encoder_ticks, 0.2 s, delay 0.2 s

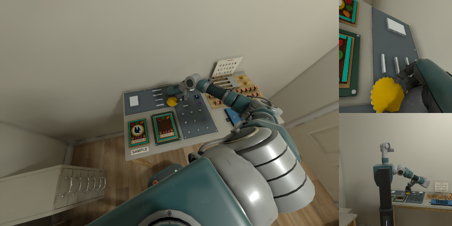R joints 17 57 -31 96 75 -50 -31, 502 -261 42, 1 0 -100, 71 70 1, 37, tips 15 12 124, 15 83 126, 7 44 63, -10 42 56, -22 42 51. Torso joints 786. Base. Head -28 60. Camera 111 -36 666, 44 -23 -87, -46 -89 0
2239,2692,1701,3142,2897,1477,1701,37,15,12,124,15,83,126,7,44,63,-10,42,56,-22,42,51,786,0,0,2048,1733,2736

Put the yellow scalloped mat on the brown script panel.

2125,2713,1692,3350,2705,1506,1937,21,15,19,124,16,77,126,7,45,63,-10,42,56,-21,41,51,786,0,0,2048,1733,2736
